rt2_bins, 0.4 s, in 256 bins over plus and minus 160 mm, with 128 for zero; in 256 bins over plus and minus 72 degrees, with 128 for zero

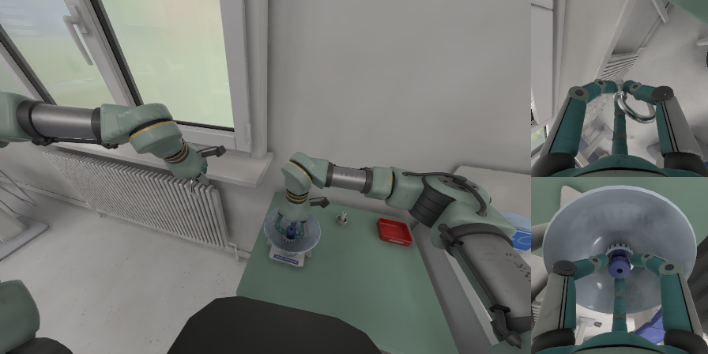R 467 0 113, -1 0 -100, -98 22 1, 37, tips 0 -27 146, 23 13 147, -23 13 146. L 488 288 280, 53 8 -85, -48 -79 -38, 14, tips 0 15 147, 12 -7 146, -14 -7 146. Base. Camera 111 18 608, 77 15 -62, 19 -98 0

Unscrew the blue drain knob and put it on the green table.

0 128 128 128 127 128 47 188 128 128 128 128 128 128 128 128 128 128 128 128 128 128 128 255 128 128 128 128 128 128 128 128 128 128 128 128
